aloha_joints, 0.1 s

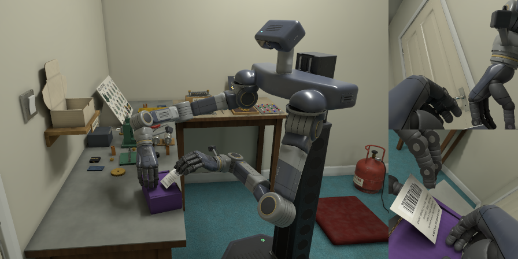R joints 13 77 -71 55 98 -72 -52, 574 22 881, 0 4 -100, 5 100 4, 17, tips 16 33 123, 21 65 125, 4 65 125, -12 66 121, -27 68 109. L joints 31 40 -111 108 -67 -98 103, 478 51 929, 92 2 -39, -36 -30 -88, 21, tips 15 -27 124, 21 -63 126, 4 -62 125, -13 -63 122, -27 -66 109. Torso joints 490. Base. Camera 751 997 1466, -31 -88 -36, -94 33 0
[0.535, 0.696, -1.946, 1.888, -1.162, -1.717, 1.798, 0.21, 0.015, -0.027, 0.124, 0.021, -0.063, 0.126, 0.004, -0.062, 0.125, -0.013, -0.063, 0.122, -0.027, -0.066, 0.109, 0.231, 1.344, -1.231, 0.957, 1.708, -1.261, -0.905, 0.17, 0.016, 0.033, 0.123, 0.021, 0.065, 0.125, 0.004, 0.065, 0.125, -0.012, 0.066, 0.121, -0.027, 0.068, 0.109, 0.490, 0.000, 0.000, 0.000]

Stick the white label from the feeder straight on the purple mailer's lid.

[0.710, 0.782, -2.033, 2.051, -1.121, -1.702, 1.766, 0.19, 0.015, -0.030, 0.124, 0.021, -0.063, 0.126, 0.004, -0.062, 0.124, -0.013, -0.064, 0.122, -0.027, -0.066, 0.109, 0.231, 1.332, -1.234, 0.947, 1.706, -1.256, -0.920, 0.27, 0.012, 0.024, 0.125, 0.021, 0.066, 0.126, 0.004, 0.066, 0.125, -0.012, 0.066, 0.121, -0.027, 0.069, 0.109, 0.489, 0.000, 0.000, 0.000]
